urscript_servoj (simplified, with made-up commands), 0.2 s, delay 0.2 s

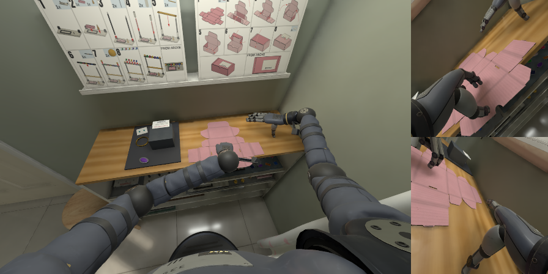R joints 39 35 0 49 78 -79 -82, 624 -412 854, 21 19 -96, 54 79 28, 96, tips 17 -32 113, 27 143 97, 5 146 108, -18 144 98, -39 125 84. L joints 41 -5 -73 89 -1 -84 63, 474 -168 849, 12 -3 -99, -96 25 -13, 56, tips 15 -11 124, 24 -82 126, 6 -82 125, -10 -40 66, -21 -39 60. Torso joints 713. Base. Head -9 49. Camera 128 -12 1422, 65 -10 -75, -15 -99 0
right: servoj([0.6748, 0.6111, 0.0016, 0.8559, 1.3625, -1.3795, -1.4364])
right: rq_move(0)
right: set_thumb([0.017, -0.032, 0.113])
right: set_index([0.027, 0.143, 0.097])
right: set_middle([0.005, 0.146, 0.108])
right: set_ring([-0.018, 0.144, 0.098])
right: set_little([-0.039, 0.125, 0.084])
left: servoj([0.7118, -0.0895, -1.2826, 1.5563, -0.0196, -1.4609, 1.0943])
left: rq_move(106)
left: set_thumb([0.015, -0.011, 0.124])
left: set_index([0.024, -0.082, 0.126])
left: set_middle([0.006, -0.082, 0.125])
left: set_ring([-0.010, -0.040, 0.066])
left: set_little([-0.021, -0.039, 0.060])
set_torso([0.713])
set_base([0.000, 0.000, 0.0000])
set_head([-0.1518, 0.8517])

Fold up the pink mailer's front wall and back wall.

right: servoj([0.6575, 0.6149, 0.0105, 0.8728, 1.3631, -1.3677, -1.4221])
right: set_thumb([0.018, -0.032, 0.113])
right: set_index([0.026, 0.143, 0.097])
right: set_middle([0.005, 0.153, 0.102])
left: servoj([0.7631, -0.0444, -1.5132, 1.5609, -0.1961, -1.4024, 1.3142])
left: rq_move(105)
left: set_middle([0.007, -0.083, 0.125])
set_head([-0.1496, 0.8502])
